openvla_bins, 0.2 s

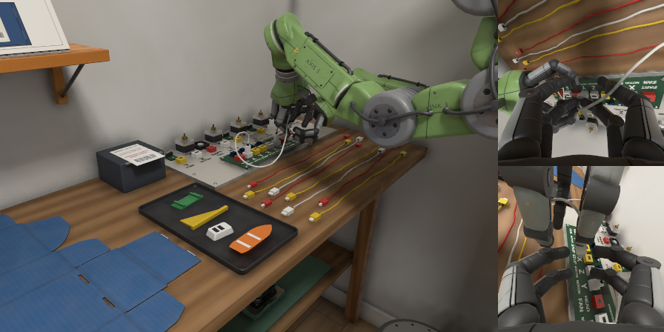R 109 -101 1041, -83 53 -17, -54 -72 42, 27, tips 18 -22 131, 18 22 131, -18 21 131, -18 -21 131. L 116 -112 994, 15 67 73, -83 49 -28, 38, tips 19 31 146, 18 -23 146, -18 -10 144, -18 6 142. Base. Camera 416, 1 -91 -41

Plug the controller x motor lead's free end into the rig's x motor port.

135 123 129 128 128 128 55 128 128 128 128 128 128 128 128 128 128 128 128 128 128 128 128 128 128 77 128 128 128 128 128 128 128 128 128 128 128 128 128 128 128
